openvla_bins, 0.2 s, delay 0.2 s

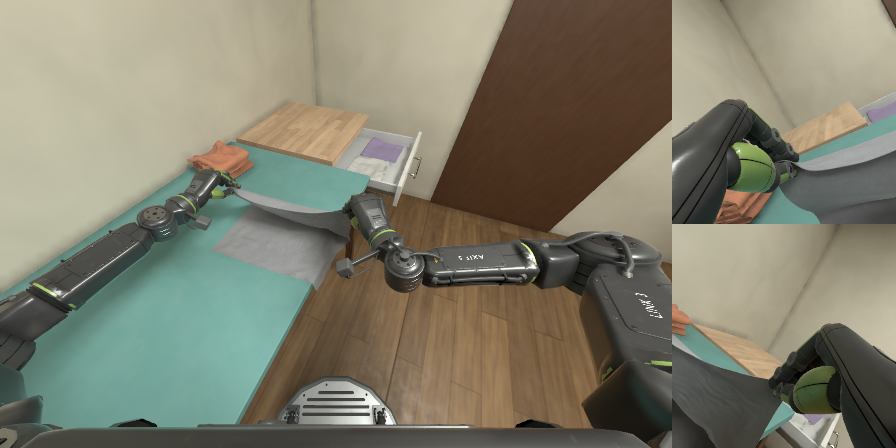R 31 -33 568, -31 -7 95, -13 -98 -12, 0, tips 13 44 124, 22 48 125, 4 48 125, -12 47 122, -28 49 109. L -303 -110 671, 33 -5 94, -15 98 11, 0, tips 14 -40 125, 22 -50 126, 5 -51 126, -13 -47 121, -27 -49 110. Base. Head 0 48. Camera 1365, 0 -67 -74

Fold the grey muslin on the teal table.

124 138 127 128 128 128 0 128 128 128 128 128 128 128 128 128 128 128 128 128 128 128 125 137 128 128 128 128 0 128 128 128 128 128 128 128 128 128 128 128 128 128 128 128 128 128 128 128 128
